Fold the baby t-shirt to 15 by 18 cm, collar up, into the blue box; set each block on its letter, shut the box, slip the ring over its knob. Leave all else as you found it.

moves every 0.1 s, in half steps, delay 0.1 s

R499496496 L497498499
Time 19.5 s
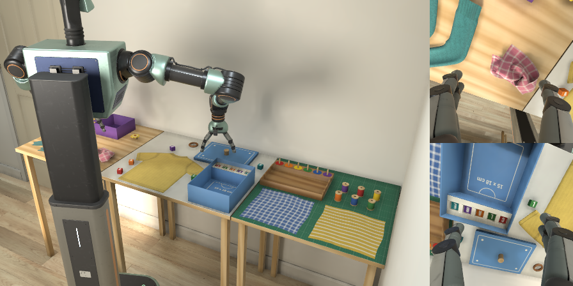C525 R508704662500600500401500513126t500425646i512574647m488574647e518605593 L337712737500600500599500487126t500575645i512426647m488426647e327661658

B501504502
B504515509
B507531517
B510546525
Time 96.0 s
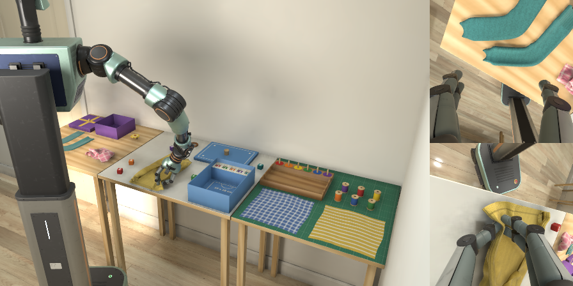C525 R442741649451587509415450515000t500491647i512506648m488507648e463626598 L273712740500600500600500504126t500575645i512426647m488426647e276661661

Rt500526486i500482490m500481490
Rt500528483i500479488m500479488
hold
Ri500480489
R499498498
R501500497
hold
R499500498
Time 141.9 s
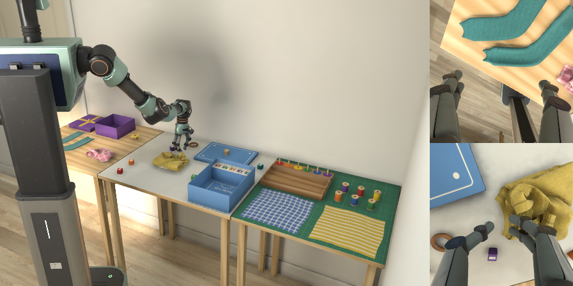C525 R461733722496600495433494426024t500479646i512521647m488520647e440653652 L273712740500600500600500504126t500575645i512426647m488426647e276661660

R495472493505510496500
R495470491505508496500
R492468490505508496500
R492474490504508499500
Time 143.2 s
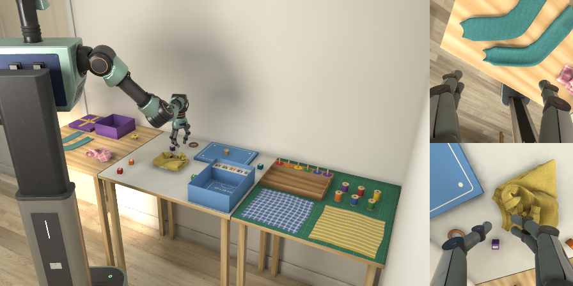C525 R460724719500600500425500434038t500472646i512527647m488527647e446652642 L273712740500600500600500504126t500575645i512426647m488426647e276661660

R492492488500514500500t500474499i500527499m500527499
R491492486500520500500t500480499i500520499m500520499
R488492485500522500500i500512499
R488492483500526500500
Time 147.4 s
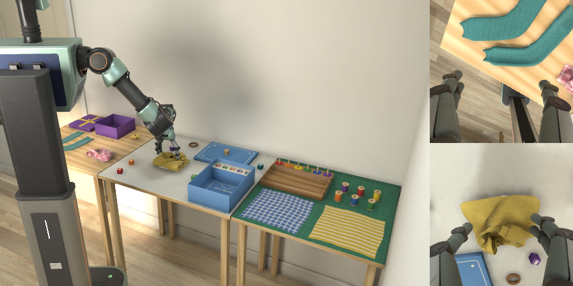C525 R445730699500600500416500554100t500441645i512558647m488558646e447653621 L273712740500600500600500504126t500575645i512426647m488426647e276661660

R499510498
R499508498
R497510499
R497510499
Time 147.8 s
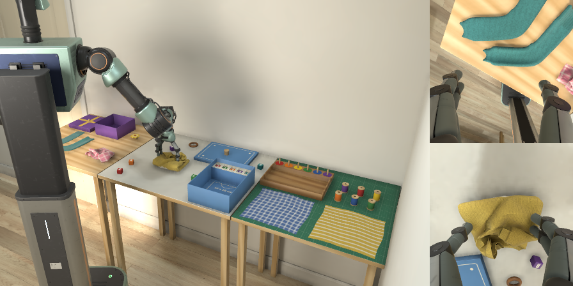C525 R445733699500600500416500554100t500441645i512558647m488558646e445654622 L273712740500600500600500504126t500575645i512426647m488426647e276661660

R497510499
R499508498
R499508498
R499510498
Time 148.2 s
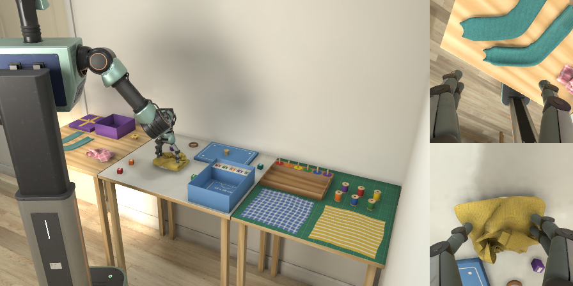C525 R445735699500600500416500554100t500441645i512558647m488558646e444655622 L273712740500600500600500504126t500575645i512426647m488426647e276661660

R497510499
R499508498
R499506498
R499506498
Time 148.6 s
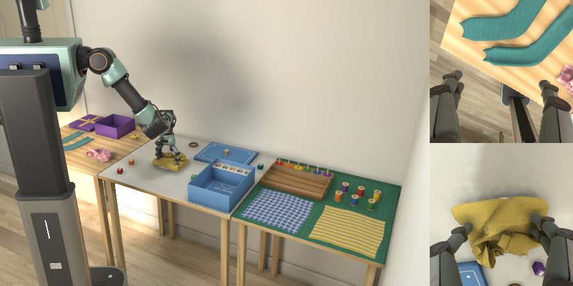C525 R445738699500600500416500554100t500441645i512558647m488558646e442656623 L273712740500600500600500504126t500575645i512426647m488426647e276661660

R499506498
R499506498
R499504498
R499504498
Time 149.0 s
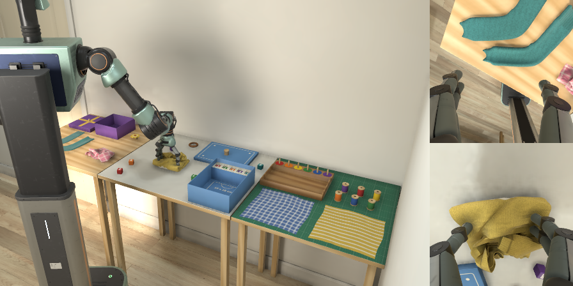C525 R445739699500600500416500554100t500441645i512558647m488558646e441657623 L273712740500600500600500504126t500575645i512426647m488426647e276661660

R497504499
R497506497
R499506498
R499506498
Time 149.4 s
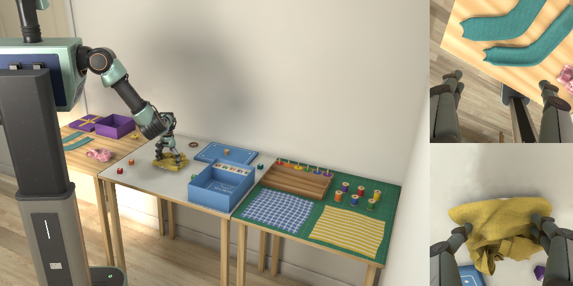C525 R445741699500600500416500554100t500441645i512558647m488558646e441658623 L273712740500600500600500504126t500575645i512426647m488426647e276661660

R499506498
R499506498
R499506498
R499498498
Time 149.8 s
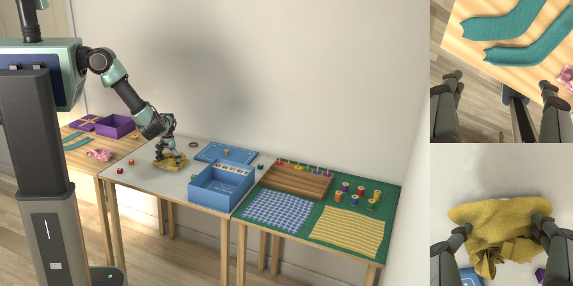C525 R445742699500600500416500554100t500441645i512558647m488558646e440658624 L273712740500600500600500504126t500575645i512426647m488426647e276661660

hold
hold
hold
Rt500500501m500500501
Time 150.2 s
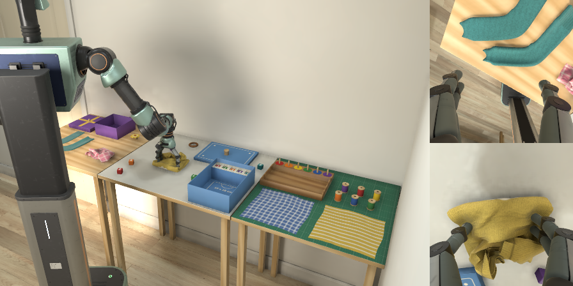C525 R445742699500600500416500554100t500441645i512558646m488558646e440658624 L273712740500600500600500504126t500575645i512426647m488426647e276661661

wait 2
R499500498500502500500
R499500498500506500500
R499500498500512500500
R499500498500516500500t500501500
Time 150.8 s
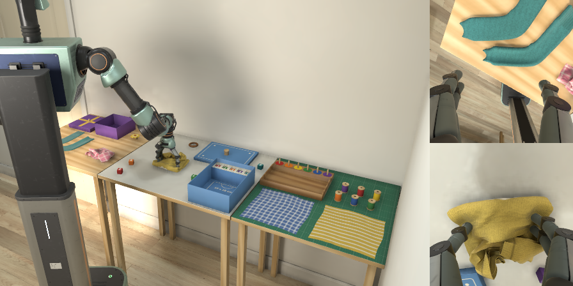C525 R445742699500600500417500556101t500440646i512558646m488558647e440658624 L273712740500600500600500504126t500575645i512426647m488426647e276661660

R499500496500522500500m500500499
R499500496500526500500t500501499
R499498496500528500500
R499500496500530500500
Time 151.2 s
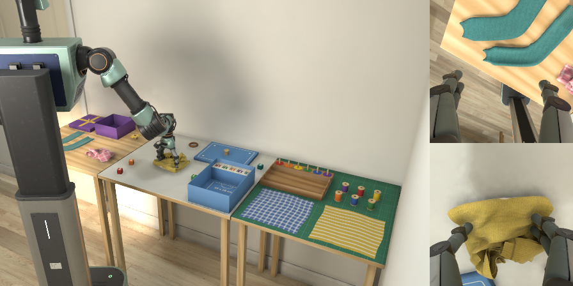C525 R445742699500600500427500568100t500441645i512558646m488558646e440658623 L273712740500600500600500504126t500575645i512426647m488426647e276661660

R499500496500530500500
R499500496500530500500
R499498496500528500500
R499500496500528500500
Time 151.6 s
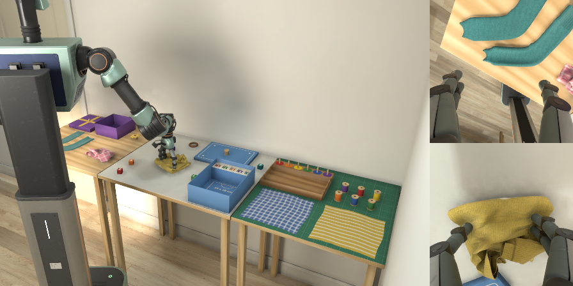C525 R445742698500600500442500582100t500441645i512558646m488559646e440658623 L273712740500600500600500504126t500575645i512426647m488426647e276661660

R499500496500530500500t500500501m500499501
R499500496499530498500
R499500498499528498500t500499501i500500501
R497500499500530500500
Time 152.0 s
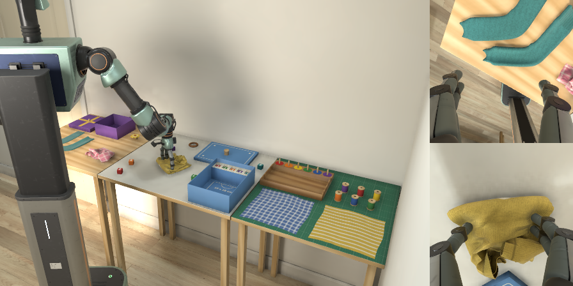C525 R445742698500600500460500592100t500441646i512558647m488558647e440658623 L273712740500600500600500504126t500575645i512426647m488426647e276661660

R499500496500530500500
R499500496500530500500
R499500496500528500500t500502500m500499500
R499500496500528500500t500506500i500497500m500496500
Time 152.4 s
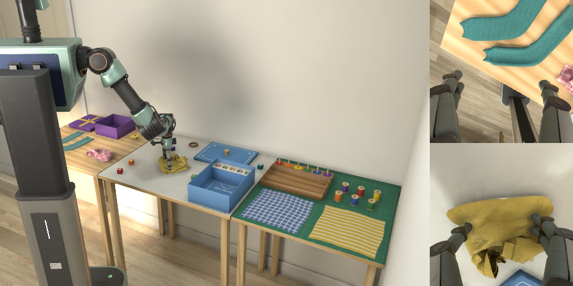C525 R445742698500600500480500598101t500440646i512558647m488558647e440658623 L273712740500600500600500504126t500575645i512426647m488426647e276661660

R501500496500528500500t500511501i500494501m500493501
R501500496499526498500i500493501m500493501
R499500496499522498500t500505500i500496500m500496500
R499500496500518500500t500500499i500499500m500499500
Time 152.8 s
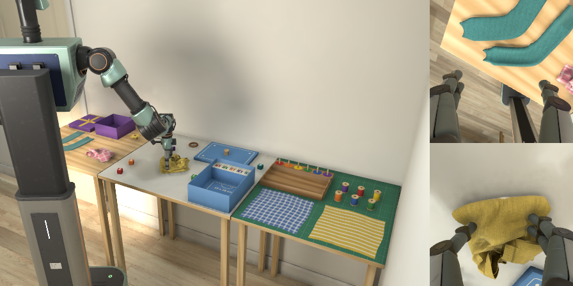C525 R445742698500600500498500600087t500449647i512554648m488553647e440658623 L273712740500600500600500504126t500575645i512426647m488426647e276661661

R499500496500512500500i500501499
hold
Ri500500499
Rm500499500
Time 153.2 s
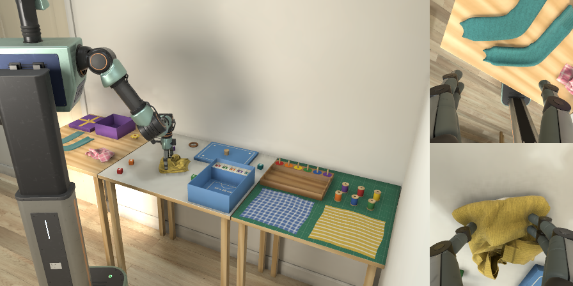C525 R444742698500600500505500600088t500448646i512553647m488553647e440658622 L273712740500600500600500504126t500575645i512426647m488426647e276661661

hold
R499500498500502500500t500499500
R499500498500506500500
R499500498500508500500
R499500498500512500500
R499500498500516500500
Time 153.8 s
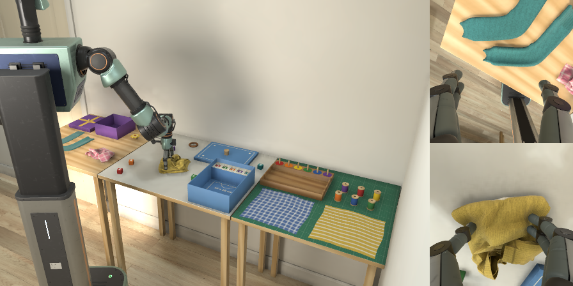C525 R444742698500600500509500600088t500448645i512553647m488553647e440658622 L273712740500600500600500504126t500575645i512426647m488426647e276661660

R499500496500520500500
R499500496500522500500
R499500498500526500500
R497500499500530500500
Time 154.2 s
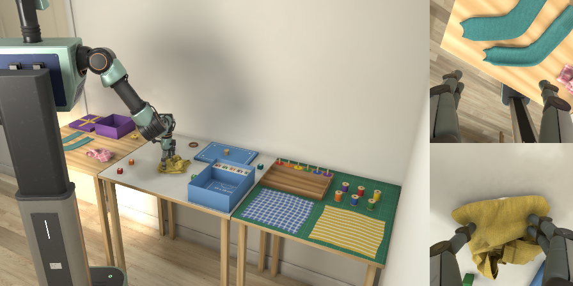C525 R444742698500600500523500597088t500447645i512553646m488553647e440658622 L273712740500600500600500504126t500575645i512426647m488426647e276661660

R497500499500532500500
R497500499500532500500
R499500498500532500500
R499500496499532498500
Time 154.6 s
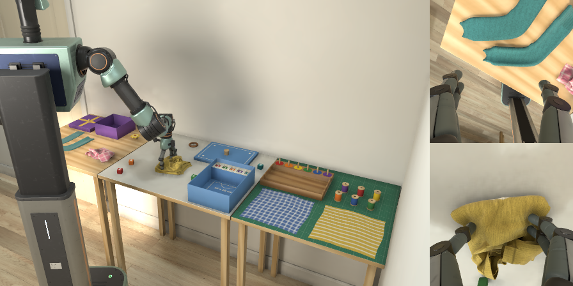C525 R444742698500600500544500590089t500447645i512553646m488553647e440658622 L273712740500600500600500504126t500575645i512426647m488426647e276661660

R499500496499532498500
R497500499500532500500
R497500499500532500500
R497500499500532500500
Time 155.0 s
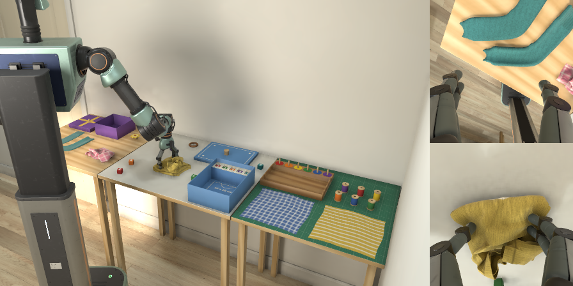C525 R444742698500600500563500578089t500447645i512553646m488553647e440658622 L273712740500600500600500504126t500575645i512426647m488426647e276661661

R497500497500530500500
R497500497500532500500
R497500499500532500500
R497500499502532499500
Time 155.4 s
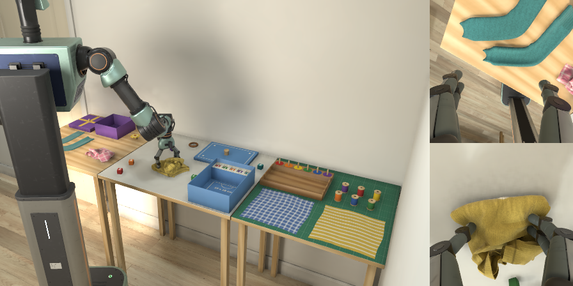C525 R444742697500600499578500563089t500447645i512553646m488553647e439658622 L273712740500600500600500504126t500575645i512426647m488426647e276661661

R499500498502532499500
R499500496500532500500
R497500499500532500500
R497500499500532500500
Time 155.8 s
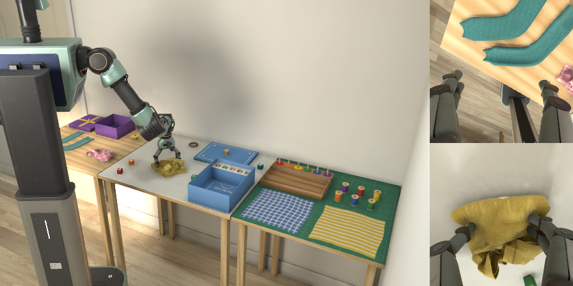C525 R444742697500600500590500544089t500447645i512553646m488553647e440658622 L273712740500600500600500504126t500575645i512426647m488426647e276661661

R497500499500532500500
R497500499500532500500
R497500499500532500500
R497500499500532500500
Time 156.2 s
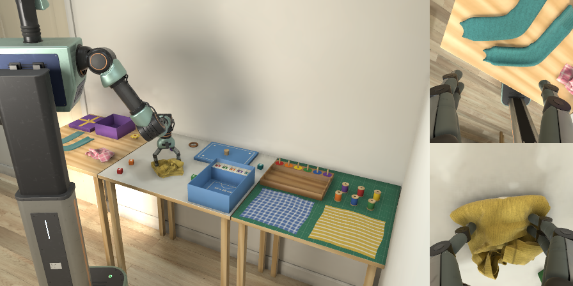C525 R443742697500600500597500523089t500447645i512553646m488553647e439658622 L273712740500600500600500504126t500575645i512426647m488426647e276661661

R497500499500532500500
R497500499500532500500
R497500499500532500500
R497500499500532500500
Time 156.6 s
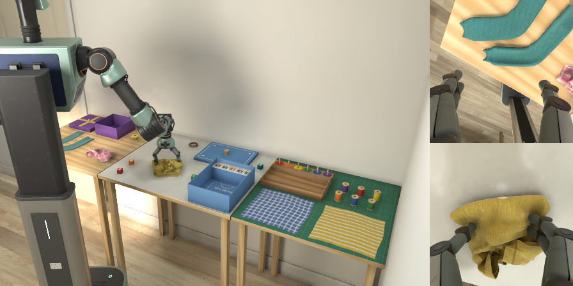C525 R443742697500600499600500501089t500447645i512553646m488553647e439659622 L273712740500600500600500504126t500575645i512426647m488426647e276661661

R497500499500532500500
R499500498500530500500
R499500498500530500500
R499500498502530499500
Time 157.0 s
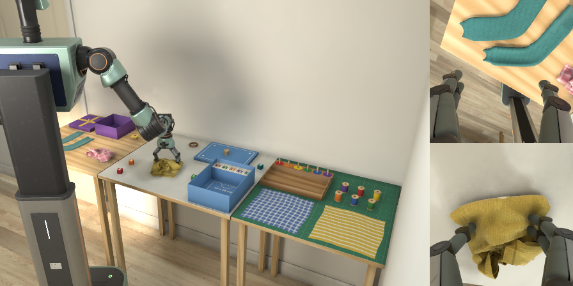C525 R443742697500600499598500480089t500447645i512553646m488553647e439659622 L273712740500600500600500504126t500575645i512426647m488426647e276661661

R497500499502526499500
R497500499500524500500
R497500499500520500500
R497500499500518500500
